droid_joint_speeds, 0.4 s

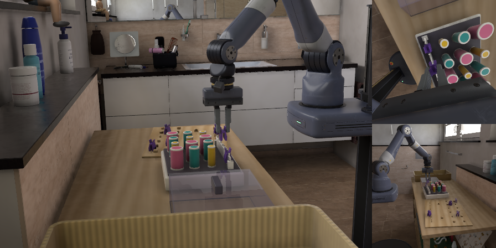R joints -32 45 83 0 52 -58, 470 257 934, 0 -1 -100, 100 0 0, 17. Torso joints 555. Base. Camera 703 1532 1256, -9 -97 -23, -99 10 -3

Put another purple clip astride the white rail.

[-0.06, 0.06, 0.01, 0.00, -0.07, 0.06, 0.90, 0.000, 0.000, 0.000, 0.000]
